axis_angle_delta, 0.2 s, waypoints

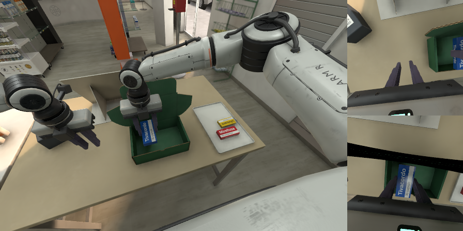R 473 -11 920, 0 0 -100, -1 -100 0, 53. L 460 200 938, 11 0 -99, -1 -100 0, 30. Base. Head -17 48. Camera 145 -23 1358, 64 -19 -74, -29 -96 0

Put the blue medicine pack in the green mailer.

right position: 0.0 0.0 -2.0; rotation: -0.34 -0.12 0.93 0.8; gripper: 4.1
left position: 0.0 0.0 -0.1; rotation: 0.45 0.88 -0.17 0.4
base: -0.1 0.0 0.0
head: 0.1 -0.1
